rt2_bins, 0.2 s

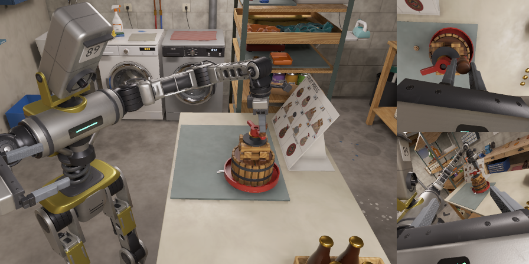R 320 -213 413, 8 99 -7, 96 -9 -25, 110. L 485 435 274, 14 7 -99, 45 -89 0, 26. Base. Camera 915 -430 836, -54 65 -53, 77 64 0

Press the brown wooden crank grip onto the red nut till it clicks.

0 128 128 128 128 128 128 0 128 128 128 128 128 128 255 128 128 128
